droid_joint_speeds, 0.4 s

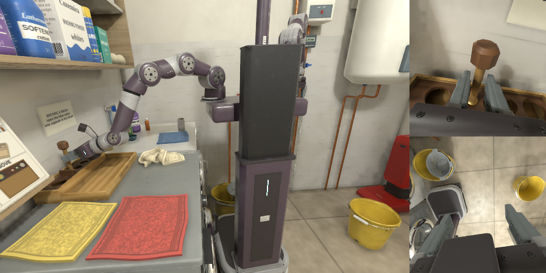R joints 43 11 36 97 0 37 -43, 321 -431 207, 0 0 -100, 0 -100 0, 94. L joints 115 68 22 64 140 50 17, -110 815 114, 10 94 -31, 99 -11 0, 28. Torso joints 811. Base. Camera -848 352 416, 93 -12 -34, -14 -99 -4

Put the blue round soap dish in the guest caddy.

[0.00, 0.01, -0.02, 0.01, 0.00, 0.00, 0.00, 0.00, 0.06, -0.42, 0.31, 0.34, -0.01, 0.18, -0.17, 0.71, -0.001, 0.000, 0.000, 0.000]
